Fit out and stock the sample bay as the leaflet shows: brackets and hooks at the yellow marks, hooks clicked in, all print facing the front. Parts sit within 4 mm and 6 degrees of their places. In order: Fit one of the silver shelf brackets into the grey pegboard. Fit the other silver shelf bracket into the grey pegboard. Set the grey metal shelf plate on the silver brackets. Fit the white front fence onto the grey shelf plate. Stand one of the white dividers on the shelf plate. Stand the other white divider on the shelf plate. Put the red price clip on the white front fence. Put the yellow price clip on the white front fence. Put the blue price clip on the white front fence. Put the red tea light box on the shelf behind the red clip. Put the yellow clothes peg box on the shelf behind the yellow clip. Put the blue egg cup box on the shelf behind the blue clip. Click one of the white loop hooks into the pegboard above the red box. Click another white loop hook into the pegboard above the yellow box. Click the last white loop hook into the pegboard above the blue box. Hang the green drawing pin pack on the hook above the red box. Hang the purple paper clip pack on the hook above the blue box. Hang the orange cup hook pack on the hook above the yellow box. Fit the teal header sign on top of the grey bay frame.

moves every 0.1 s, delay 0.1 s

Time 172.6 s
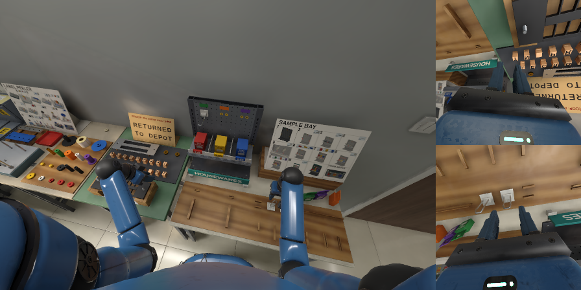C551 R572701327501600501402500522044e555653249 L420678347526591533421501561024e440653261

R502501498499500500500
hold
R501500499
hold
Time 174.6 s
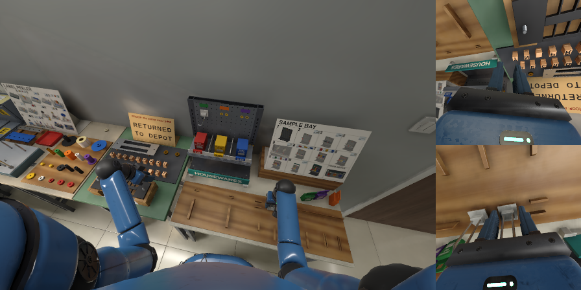C551 R571723325500600500402500522044e555653248 L420678347526591533421501561024e440653261

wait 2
R500499500500500500460
R500499500500500500460
R500500500500500500460
hold
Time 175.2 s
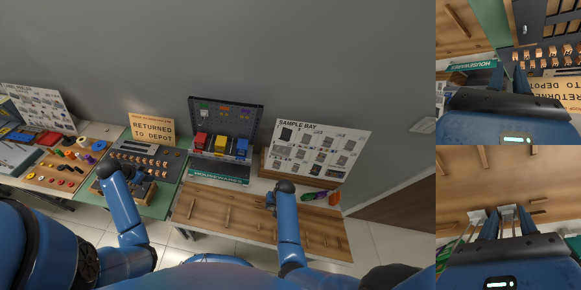C551 R571724325500600500402500522044e555653248 L420678347526591533421501561024e440653261

R500500500500500500466
hold
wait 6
R500489500
R500478501
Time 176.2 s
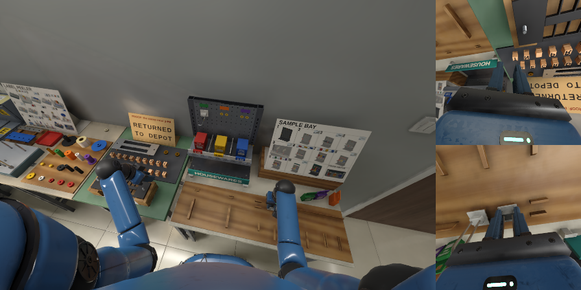C551 R571724325500600500402500522025e555653248 L420678347526591533421501561024e440653261

R496470505503500499500
R490466510506500497500
R483466517511500495500
R477469523514500494500
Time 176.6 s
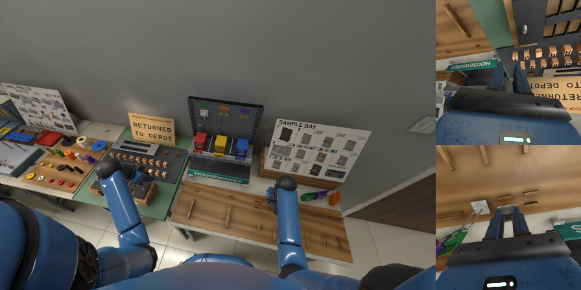C551 R569712327502600505402501522025e555653246 L420678347526591533421501561024e440653261

R474471525516500494500
R473472524517499495500
R473472523517499496500
R472472523517499496500
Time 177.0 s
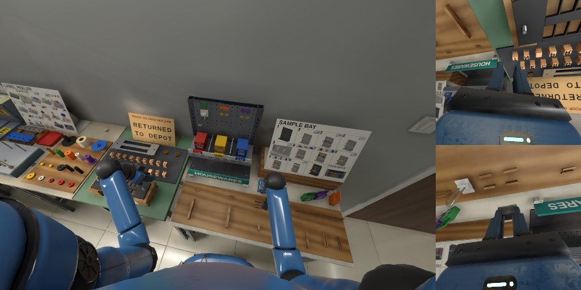C551 R559699338511595528403505522025e554653243 L420678347526591533421501561024e440653261

R471471523517499497500
R471471523517499497500
R471470523518498497500
R471470523518498497500
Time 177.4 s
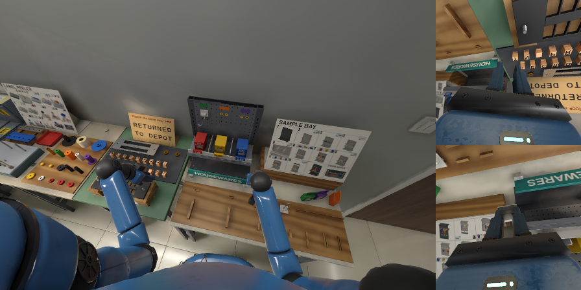C551 R546686348516585551403506522025e553653242 L420678347526591533421501561024e440653262

R472470523517499496500
R473470524517500496500
R474470525517500496500
R476470526517500496500
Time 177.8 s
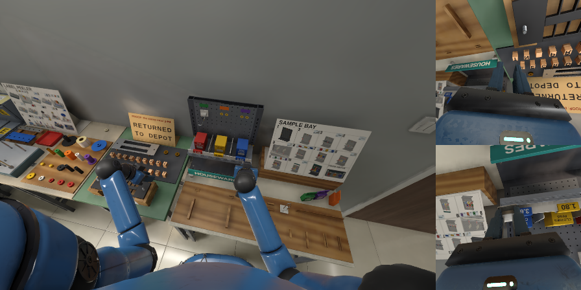C551 R534673359520567571403506522025e551653246 L420678347526591533421501561024e440653262

R477471528517501497500
R478472529517501497500
R480471531517501497500
R481471532517501498500
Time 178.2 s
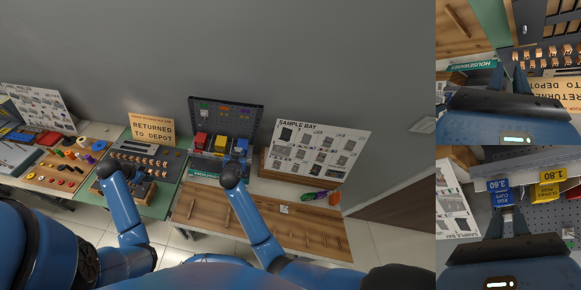C551 R524660371525545586403505525025e547652253 L420678347526591533421501561024e440653261

R481472534517500498500
R481472536517499498500
R480472536517498498500
R480474535515497498500
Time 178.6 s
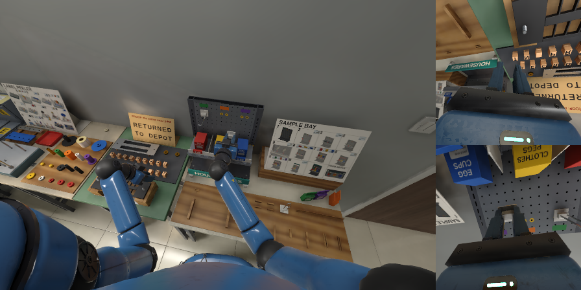C551 R516647387527521594404502527025e540649264 L420678347526591533421501561024e440653261

R485481527511497499500
R490488517507497499500
R494493509504498499500
R497495506502499500500
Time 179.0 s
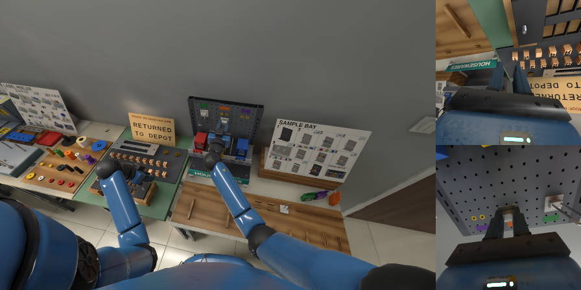C551 R509639399523503597403500523025e535645273 L420678347526591533421501561024e440653261

R499497504501499500500
R499499502501499500500
R499499501
hold
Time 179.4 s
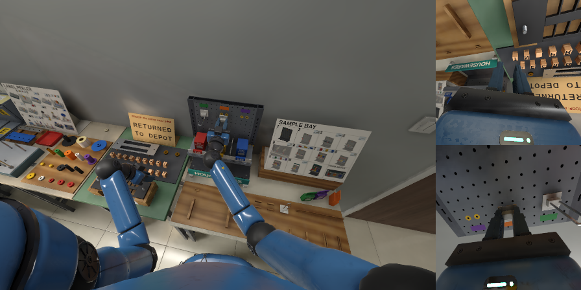C551 R507637401521501598402500521025e534644275 L420678347526591533421501561024e440653261

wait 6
R500500500
hold
hold
hold
R501500502501500499500
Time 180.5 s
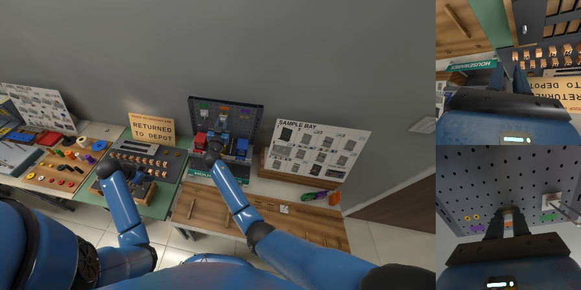C551 R507637401521501598402500521025e534644275 L420678347526591533421501561024e440653261

R501501504502501499500
R501501505
R501500505501500500500
R502499505
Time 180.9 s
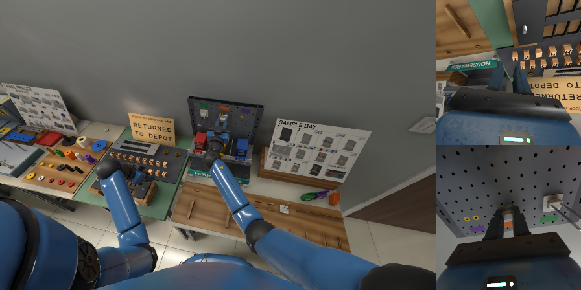C551 R508638403522499597402500522025e534644276 L420678347526591533421501561024e440653261

R502500505
R501500505
R501499505
R501499506
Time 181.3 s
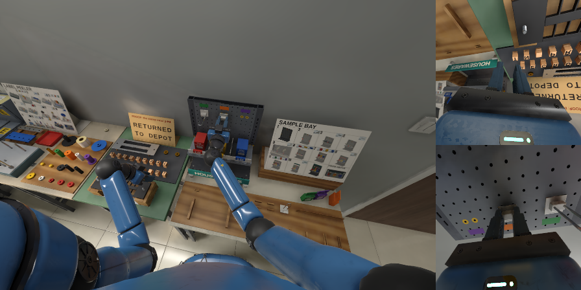C551 R508638405522498598402500522025e533643278 L420678347526591533421501561024e440653261

R501500505
hold
hold
hold
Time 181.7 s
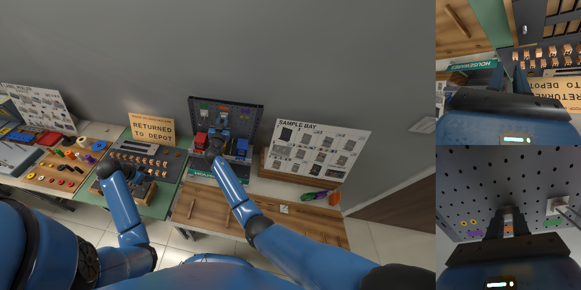C551 R509638407522499598402500522025e533642279 L420678347526591533421501561024e440653262

R500500500
R500500499
R500500498
R500500497
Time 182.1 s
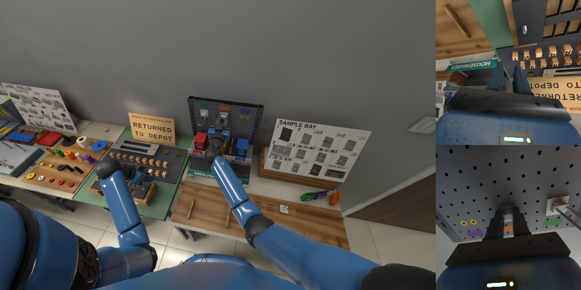C551 R509638407522499598402500522025e533642279 L420678347526591533421501561024e440653261

hold
hold
R500499499500500500500
hold
hold
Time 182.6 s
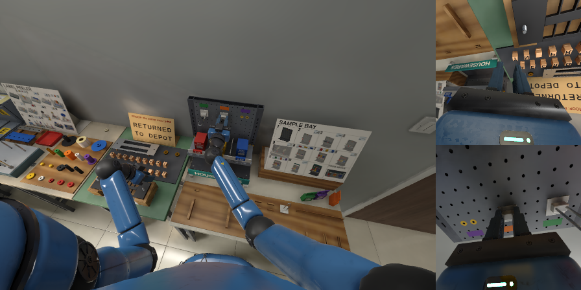C551 R509638406522499598402500522025e533642278 L420678347526591533421501561024e440653261

hold
R500499499500500500519
hold
hold
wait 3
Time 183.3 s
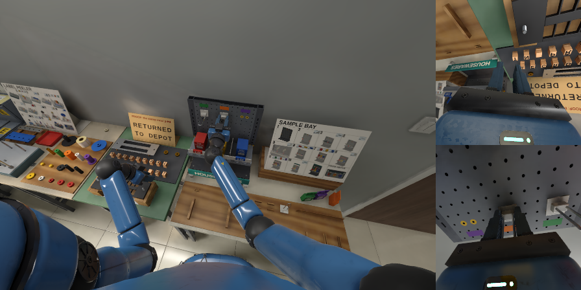C551 R509637406522499598402500522029e533642278 L420678347526591533421501561024e440653261

hold
hold
R497500487501500500500
R494501473
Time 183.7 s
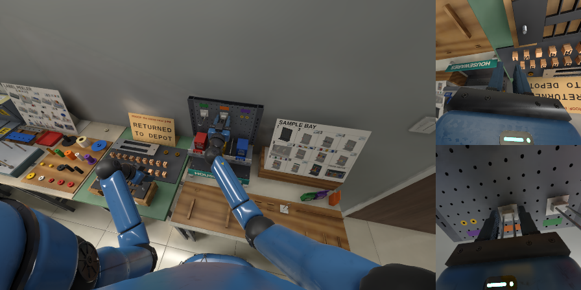C551 R509637406522499598402500522044e533642278 L420678347526591533421501561024e440653261

R493500465
R493499463
R493499463
R494500464499501500500
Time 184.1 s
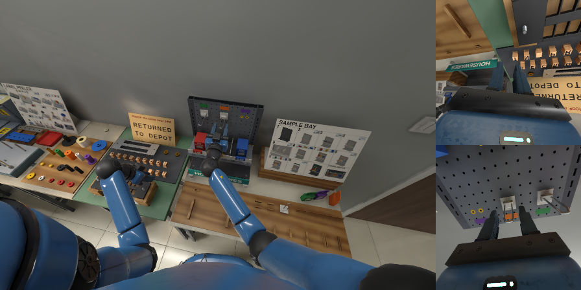C551 R505638391522498598402500522044e536647268 L420678347526591533421501561024e440653262

R502505464496502501500
R511510465493504502500
R522515473489505502500
R530519482485506503500
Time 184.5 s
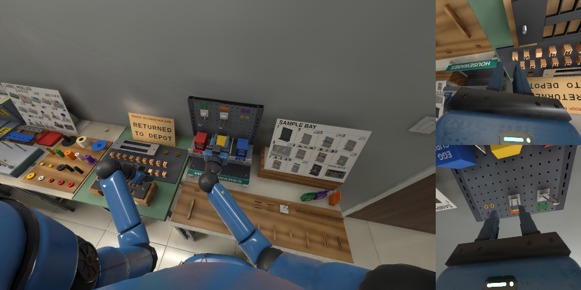C551 R507641375525507597403500525044e540651257 L420678347526591533421501561024e440653261

R533522488483506503500
R531523491483504502500
R530523494482503502500
R531522496482502502500
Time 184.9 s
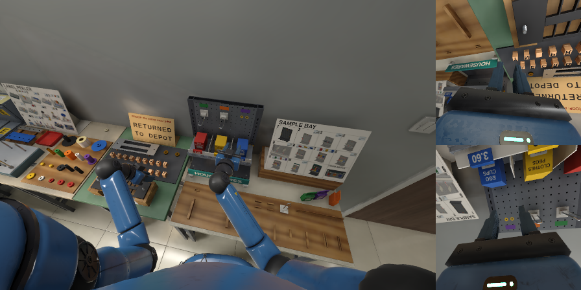C551 R521650370531532590405503531044e545652253 L420678347526591533421501561024e440653261

R533522497482501502500
R536523497482501502500
R540523498482501502500
R543524498482501501500
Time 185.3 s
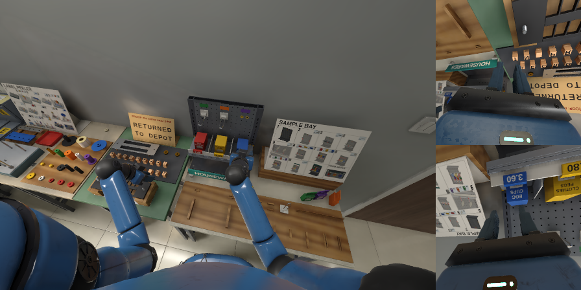C551 R536661368531556577405509531044e548652253 L420678347526591533421501561024e440653262

R545524495482501501500
R546525491483501502500
R545526486483501503500
R543526481483502503500
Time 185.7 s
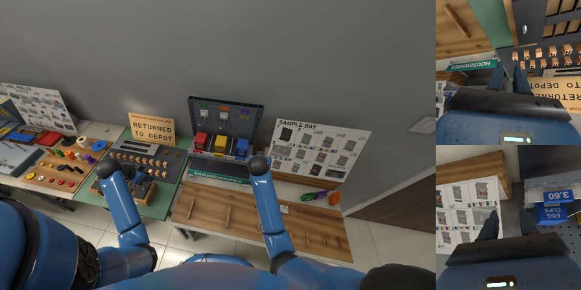C551 R556672365529575559405514529044e551652255 L420678347526591533421501561024e440653261

R541526476484502503500
R538527472484501504500
R534528468484501505500
R531527464484501505500
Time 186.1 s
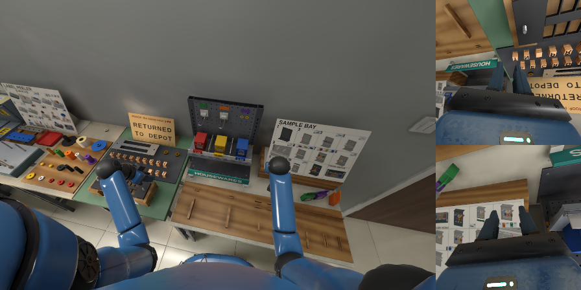C551 R573684354524589538405515527044e554652255 L420678347526591533421501561024e440653261

R528525461484500507500
R524524458484500508500
R520522457485501509500
R515519459486501509500
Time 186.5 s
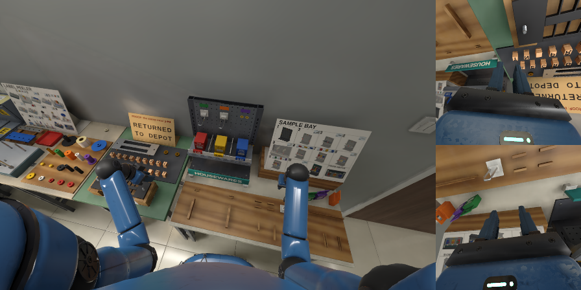C551 R584694338515597519403510524044e556653251 L420678347526591533421501561024e440653261

R510514468490500507500
R505509479494500505500
R502505487496500503500
R502502492497500502500
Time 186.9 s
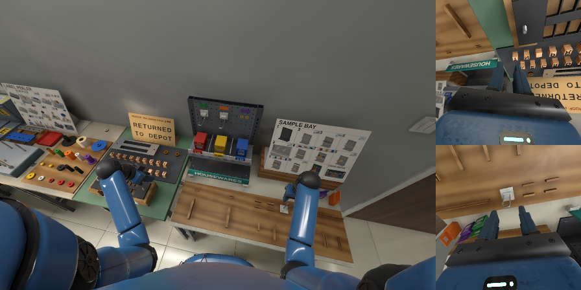C551 R588700324503600504403502523044e557653248 L420678347526591533421501561024e440653262

R501501496
R501501498499500501500
R501501498
hold
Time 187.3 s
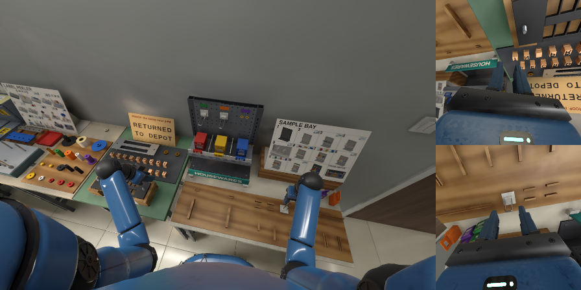C551 R589701322501600501403500523044e557653248 L420678347526591533421501561024e440653261

R500500499
hold
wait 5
R499512500
R498525500499499501500
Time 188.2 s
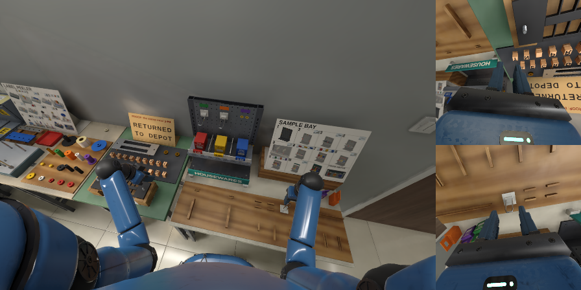C551 R589702321501600501403500523044e557653248 L420678347526591533421501561024e440653261

R498531500
R499531500
R499529499
R499524500
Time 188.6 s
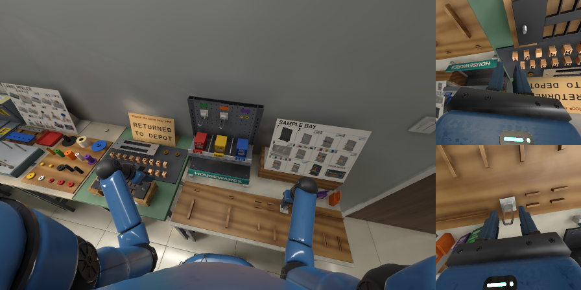C551 R588714321500600499403500522044e557653248 L420678347526591533421501561024e440653261

R500519500
R500515500
R500508500
R500502500
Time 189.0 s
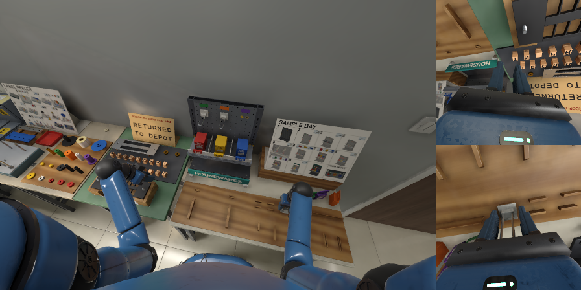C551 R588723321500600500403500522044e557653249 L420678347526591533421501561024e440653261

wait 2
R500500500500500500460
R500500500500500500460
R500500500500500500460
hold
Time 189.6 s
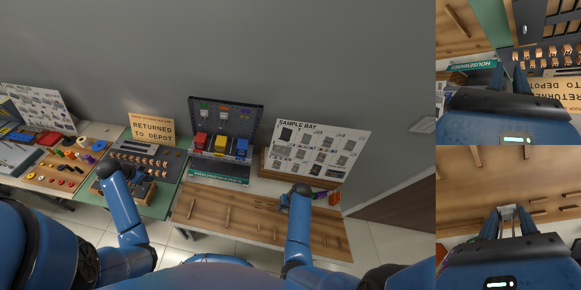C551 R588724321500600500403500522044e557653249 L420678347526591533421501561024e440653261

R500499499500500500469
hold
R500500500
hold
hold
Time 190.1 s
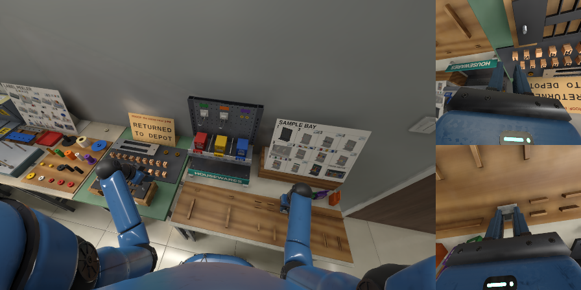C551 R588724321500600500403500522025e557653249 L420678347526591533421501561024e440653261

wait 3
R500489500
R500478501
R496471507503500498500
R490470515507501496500
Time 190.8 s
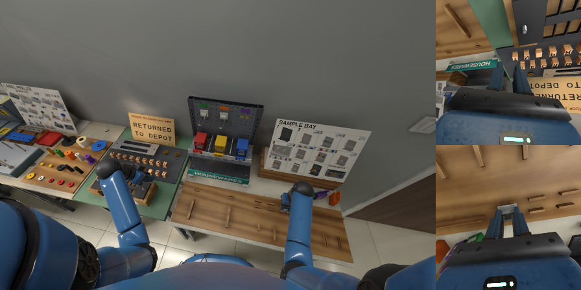C551 R588719322500600500403500522025e557653248 L420678347526591533421501561024e440653261

R485472524512502495500
R481476530515502495500
R478479531516502495500
R476481530517502495500
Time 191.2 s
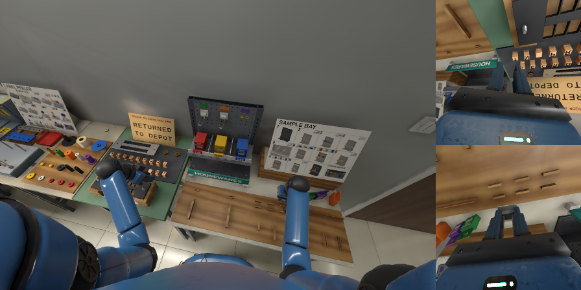C551 R583708330507599513403503525025e555653245 L420678347526591533421501561024e440653261

R476479530517501495500
R475478528517501495500
R475476526517500495500
R475474525517499495500
